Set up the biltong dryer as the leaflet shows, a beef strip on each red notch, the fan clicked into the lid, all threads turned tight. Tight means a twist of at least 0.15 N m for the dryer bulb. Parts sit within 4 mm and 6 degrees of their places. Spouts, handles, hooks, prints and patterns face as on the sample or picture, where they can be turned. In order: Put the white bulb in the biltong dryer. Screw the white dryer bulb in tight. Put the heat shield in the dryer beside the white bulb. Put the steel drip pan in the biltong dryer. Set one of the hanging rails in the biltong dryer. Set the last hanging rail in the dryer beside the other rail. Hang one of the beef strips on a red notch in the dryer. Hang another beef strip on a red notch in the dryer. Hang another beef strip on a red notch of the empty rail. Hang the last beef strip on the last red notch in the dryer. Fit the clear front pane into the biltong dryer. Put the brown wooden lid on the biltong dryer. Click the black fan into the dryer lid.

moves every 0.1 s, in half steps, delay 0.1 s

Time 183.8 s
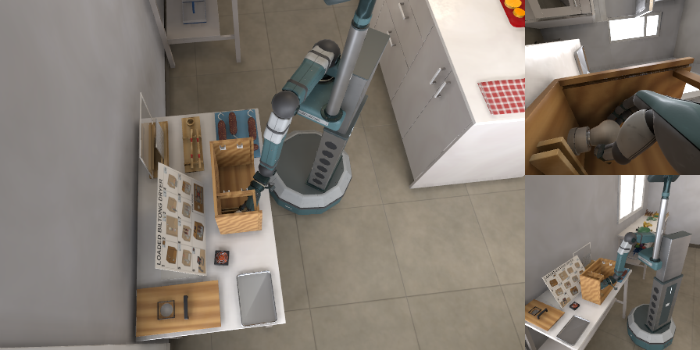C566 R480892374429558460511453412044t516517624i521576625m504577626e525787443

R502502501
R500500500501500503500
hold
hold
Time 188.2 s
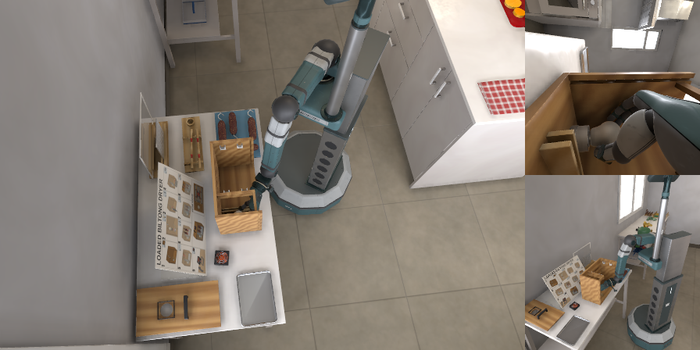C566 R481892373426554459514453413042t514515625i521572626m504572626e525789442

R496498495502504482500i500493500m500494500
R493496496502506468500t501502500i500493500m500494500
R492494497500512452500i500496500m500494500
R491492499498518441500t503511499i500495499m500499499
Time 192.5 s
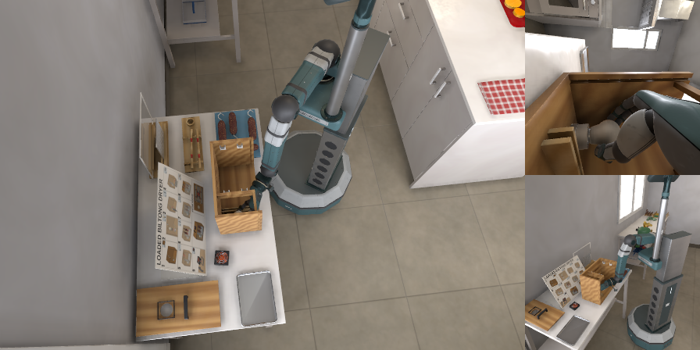C566 R481892374426554459514453413044t515517625i521577626m504576626e525789442

R498498499501502491500
R496494499502506475500i500494500m500494500
R494492498501510455500t501505499i500497499m500499499
R491492499497518436500t501513497i500493498m500497498
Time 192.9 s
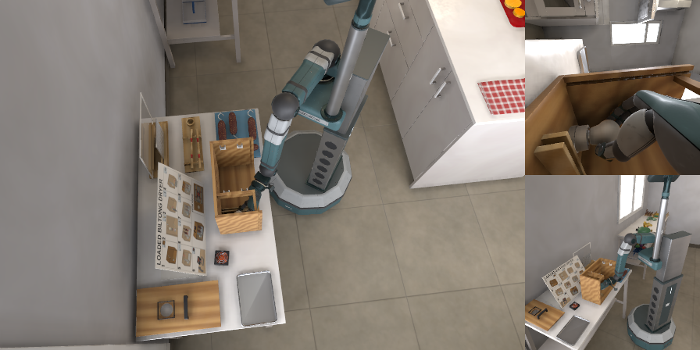C566 R480891374436567462502452412038t514519625i521572626m504572626e524784444

R493492500490528424500t502521495i499489497m500495498
R492492502478534421500t503522494i499487497
R492494502467538426500t505522495i499486497m500494499
R492496504456540433500
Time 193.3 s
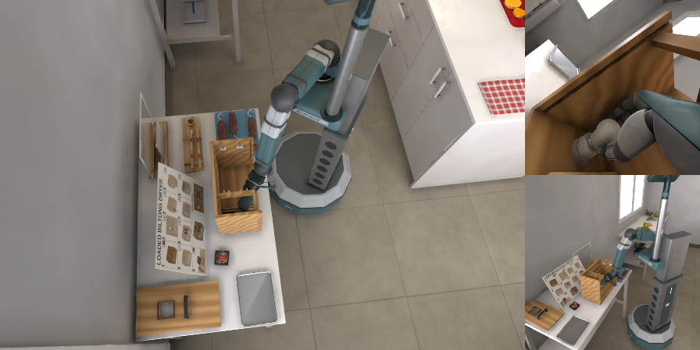C566 R480892374467587463461452421035t512521624i521572625m504571625e523778446

R494498506447538439500
R496502507436534448500t507521495m500495499
R497506508426530456500
R497510508419522463500
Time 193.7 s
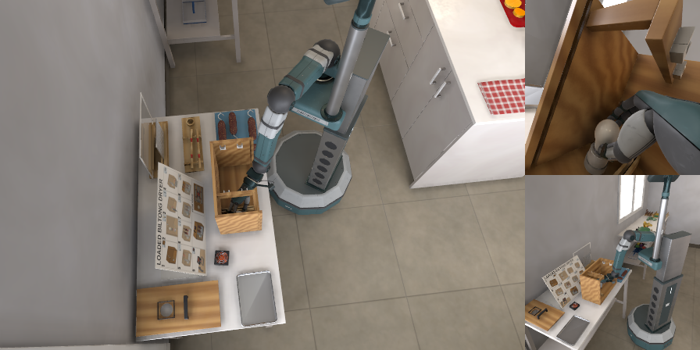C566 R479891375491571430421452462035t511521624i521572626m504570625e520785446

R498512506417514474500t509522495
R498512503424506484500
R499510502441500492500
R499504502463500497500
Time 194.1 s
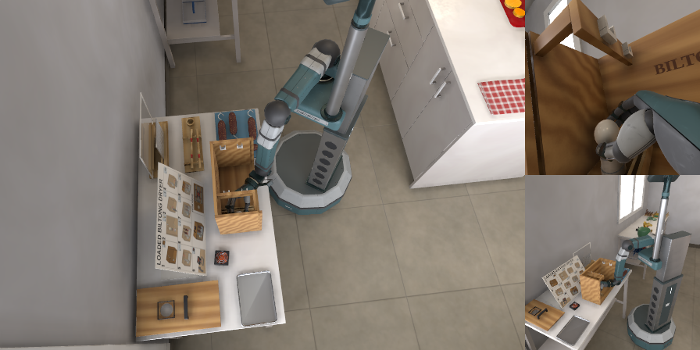C566 R479892375494533406412454490036t514520624i521572626m504571625e518802446

hold
R500498500
hold
Rt503517496i499489497m500496499
R500496500502500504500t501506499i500496499m500499500
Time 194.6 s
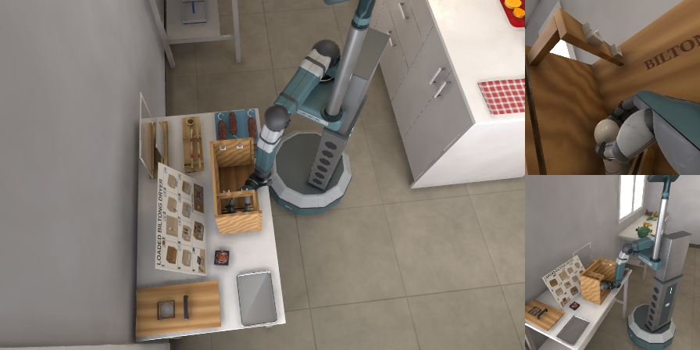C566 R479892375494523403411454494036t515520624i521572626m504571625e518810446

R501496498509500504500t500499500i500501500m500501500
R501492496530500505500t500497500i500503500m500503500
R502488494553500511500t500496500i500504500m500504500
R503486492575494521500
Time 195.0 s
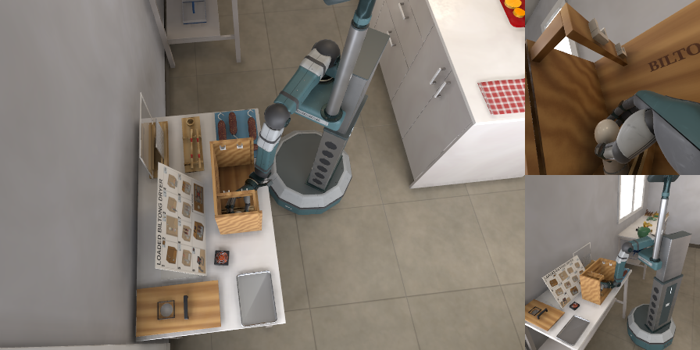C566 R479892375493537407413453487041t515517624i521574626m503573625e518800445

R504488491589484532500
R507490490590474545500t501500500i500501500
R508492491582464557500t500501500
R507496493569458570500
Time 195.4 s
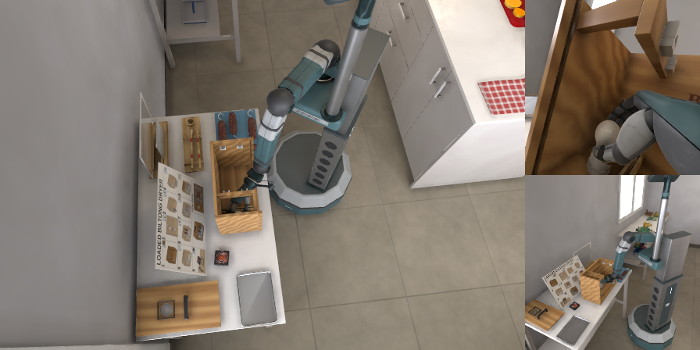C566 R480891374486582444432451446046t515516624i521577626m503576625e522779447

R508500496555454580500t500501500i500499500m501501500
R511504498540456589500t500501500
R513508499526462591500
R511508502510472583500
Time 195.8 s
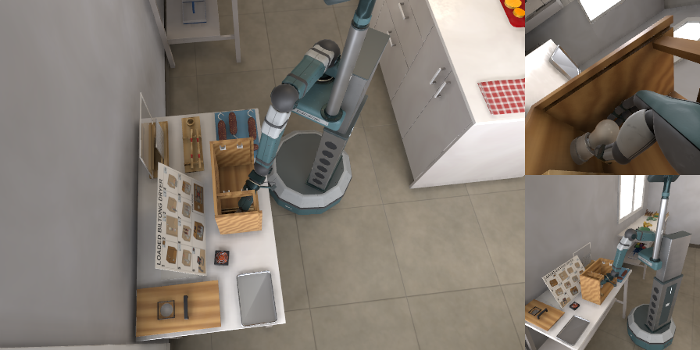C566 R480891374454582465478451415045t515517624i521576626m504576625e524779445

R508508503499482567500
R506506502499492538500
R502502501498498513500
hold
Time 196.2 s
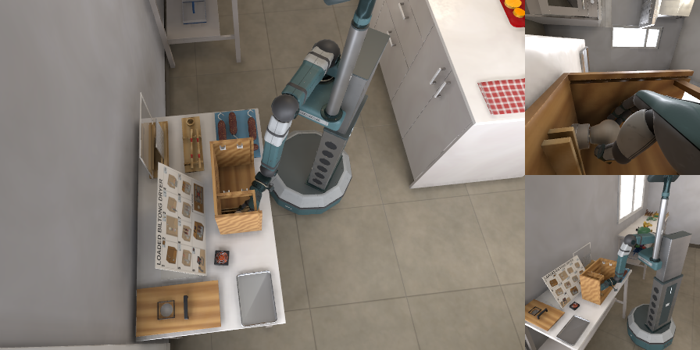C566 R480892374427554459514453413044t515517624i521576626m504577625e525789442

hold
R500500500501500496500t500505500i500494500m500495500
R498498499501502491500
R497494498502504475500t500505500i500494500
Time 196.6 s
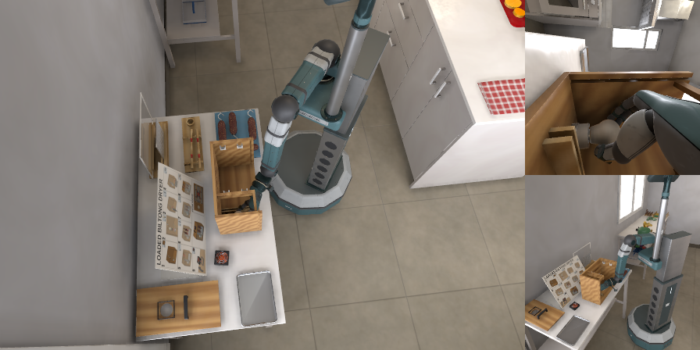C566 R480892374427554459514453413043t515518624i521575626m504576625e525789442

R496492499503510456500t500501500i500498500m499500500
R493492500497518436500t501509499i500494499m500499500
R491492499489528423500t502517497i499490498m500496499
R490494501478534421500t502518496i499488497
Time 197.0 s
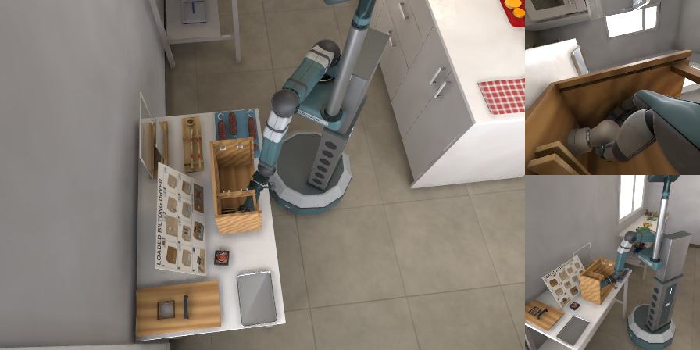C566 R480892374443574464492452413039t514519625i521572626m504573625e524781444

R491496503467538426500t503515497i499489497
R492496504456540433500t504513497i499490497m500498499
R494500506447538439500
R494504508437534447500
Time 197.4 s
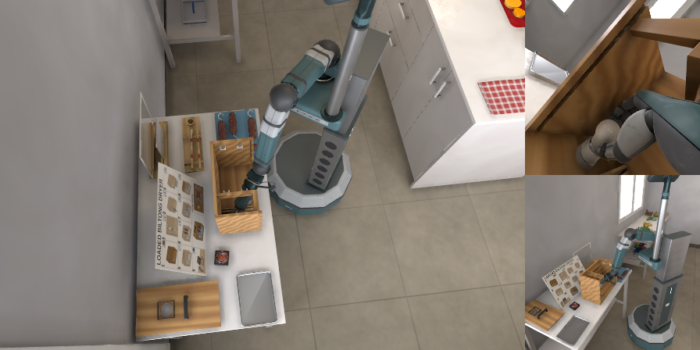C566 R480891374482586452439452437036t513520624i521571625m504571624e521779447

R496506509429530455500t506516497i500490498m500498500
R496508509420522464500t506518496i500488497m500497499
R496512509417514474500t506516497i499489498m500497500
R496512509426506485500t505518496i499488497m500496499
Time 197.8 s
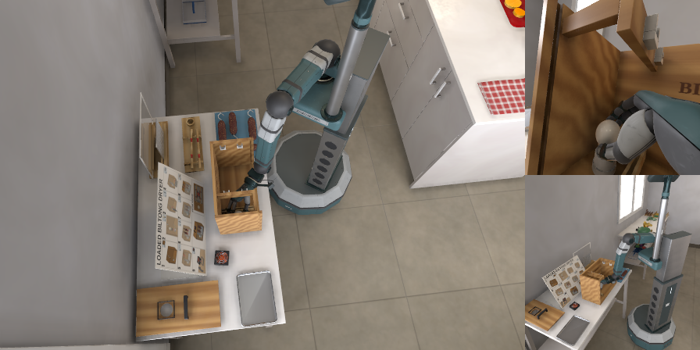C566 R480892374493560420416453472036t514520624i522571626m504572625e519791446

R497510508441502492500t505519496i499487497m500495499
R497506508464500496500
Rt503518496
Ri499486496m500494498
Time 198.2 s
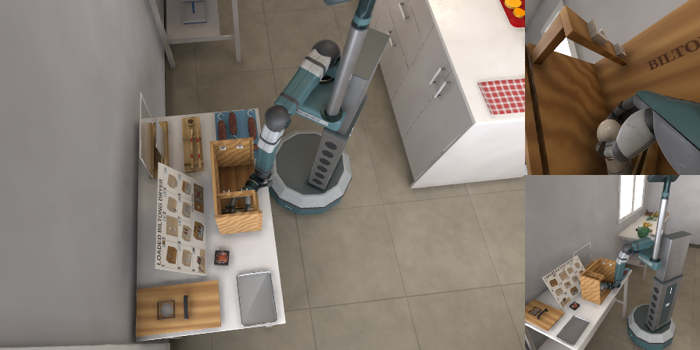C566 R480892374495522403412453494036t516522624i521572626m504573625e519811446

hold
Rt502513497i499489497m500495499
R498500506504502501500t501504499i500496499m500498500
R497498505511502502500t500499500i500501500m500501500
R498494503531502504500t500497500i500503500m500503500
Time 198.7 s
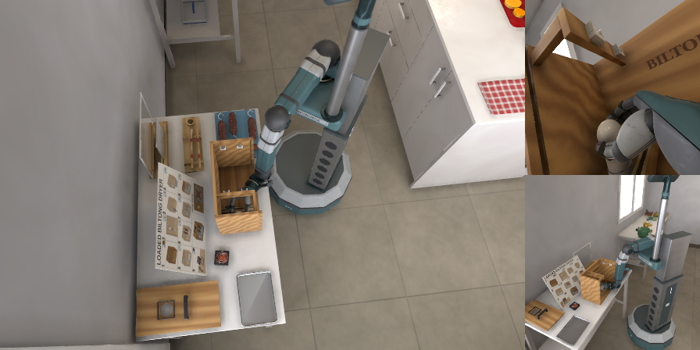C566 R480892374495523403412453494036t516521624i521572626m504573625e519810446

R498490499554500509500i500503500m500503500
R500486493575494521500
R501486491589484532500m501500500
R504488491592474546500m500499500
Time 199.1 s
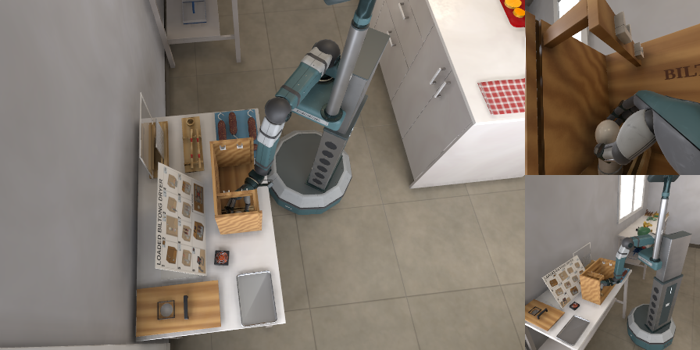C566 R479892374491561421418451471044t516517624i521576626m504576625e520787446

R508492491582464557500t499501500
R510496492570458568500
R511500495556454578500t499501500
R511504498540456589500i500502500
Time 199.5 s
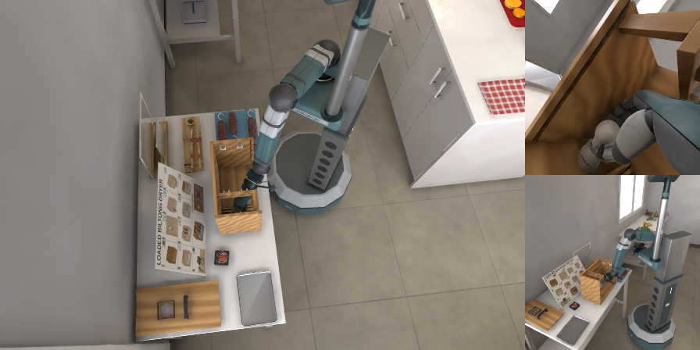C566 R480891374475587457449451430043t516518624i521576626m504575625e522778447

R513506499525462593500m500501500
R509508501510472583500
R506508502502482566500i500500499
R504506501499492538500t500499500
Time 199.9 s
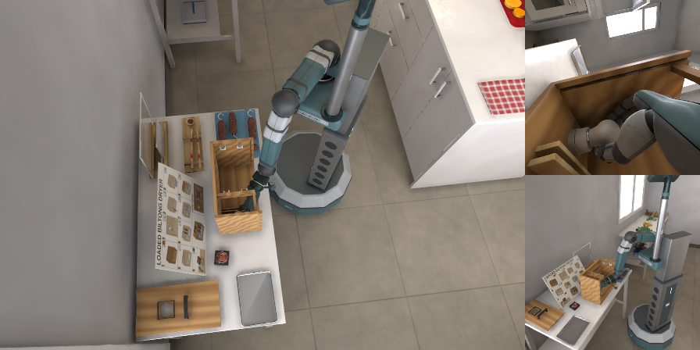C566 R480892374435566462503452412044t515518624i521577626m504576625e524784444

R502502501498498513500
hold
hold
Rt500505500i500496500m500496500
